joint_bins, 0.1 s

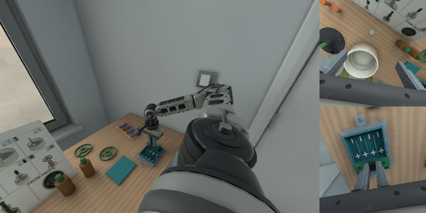R joints 98 99 -119 113 -100 70 -64, 288 -460 865, 0 1 -100, 99 -17 0, 15. L joints 106 10 -98 72 -74 90 -111, 494 15 1061, 0 0 -100, 15 -99 0, 110. Torso joints 433. Base. Camera 77 -83 1333, 36 -80 -48, -91 -41 0

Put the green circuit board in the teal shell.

127 129 128 126 129 127 124 16 128 128 128 128 128 128 128 255 128 128 128 128
